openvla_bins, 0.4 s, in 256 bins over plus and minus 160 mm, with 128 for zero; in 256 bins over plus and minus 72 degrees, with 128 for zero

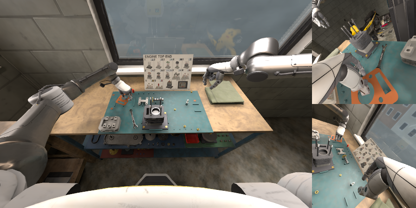R 287 -104 566, 0 64 77, -58 -63 52, 11, tips 15 31 134, 17 70 135, 7 47 80, -11 43 71. L -218 -36 801, 3 64 77, -92 -28 27, 3, tips 17 -38 123, 21 -65 125, 7 -49 67, -11 -47 59. Base. Head 0 50. Camera 668, 0 -64 -77

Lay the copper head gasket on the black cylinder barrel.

128 128 128 128 128 128 27 128 128 128 128 128 128 128 128 128 128 128 128 153 127 71 128 146 149 0 129 121 123 130 135 122 128 128 128 128 128 128 128 128 128 128 128
